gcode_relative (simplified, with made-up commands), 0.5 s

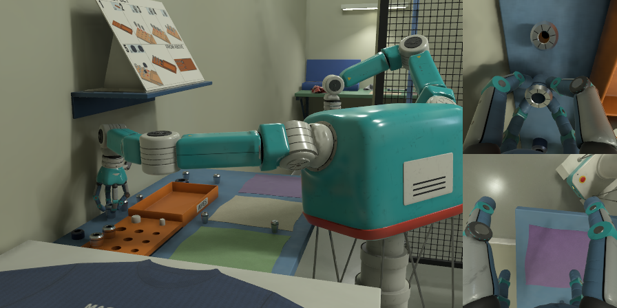R 434 -213 142, 0 0 -100, 0 100 0, 126, tips 0 -73 123, 72 0 123, 0 72 123, -72 0 123. L 516 581 34, 9 6 -99, -9 -99 -7, 26, tips 0 19 123, 21 0 123, 0 -21 123, -20 0 123. Base. Camera -801 1007 488, 82 -53 -22, -54 -84 -1

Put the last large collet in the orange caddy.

T2 G91 G1 X-0.5 Y0.3 Z4.8 A0.0 B0.0 C0.0 S11.7
T2 M100 (middle) 0.0 1.1 -1.0
